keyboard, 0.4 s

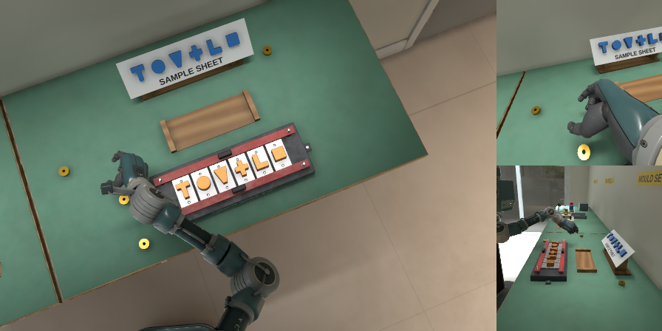R -367 1395 378, -66 75 9, 13 0 99, 32, tips 15 14 125, 15 79 126, 6 44 74, -10 40 66, -21 39 59. Base. Camera 1485, 0 96 27, 100 0 0

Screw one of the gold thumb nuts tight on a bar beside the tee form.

> a104 f16 w14 q19 l2
